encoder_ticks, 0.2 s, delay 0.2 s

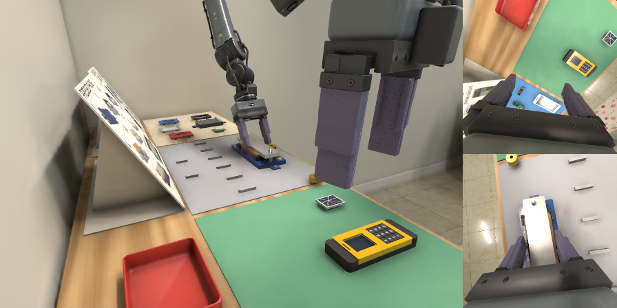R joints 52 49 -123 99 -6 -10 -138, 280 -169 44, 9 49 -87, 98 -19 0, 58. L joints 21 1 13 83 -5 -101 93, 549 327 216, 5 -3 -100, -98 -18 -4, 94. Torso joints 637. Base. Camera 776 464 311, -50 -79 -35, -83 55 -5
2638,2608,653,3172,1980,1930,474,58,2284,2061,2194,2992,1991,896,3101,94,637,0,0,2048

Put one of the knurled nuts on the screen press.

2681,2607,661,3238,1908,1873,500,46,2284,2062,2194,2992,1991,895,3101,94,637,0,0,2048
